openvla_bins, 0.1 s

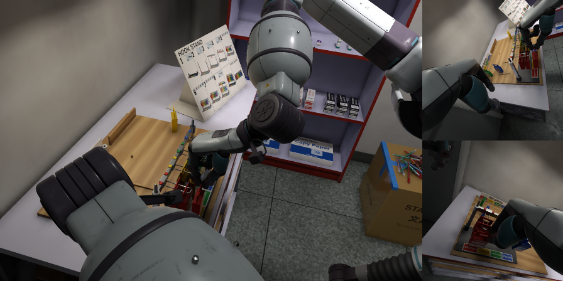R -20 98 798, -19 79 58, -89 -39 24, 0, tips 22 50 153, 26 67 154, 9 55 79. L -175 164 597, -8 79 60, 34 59 -73, 11, tips 21 -36 153, 23 -81 155, 9 -54 93. Base. Camera 756, 8 -79 -60

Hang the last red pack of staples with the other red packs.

128 128 128 128 128 128 0 128 128 128 128 128 128 128 128 128 128 128 128 128 128 128 25 128 128 128 128 128 128 128 128 128 128 128 128
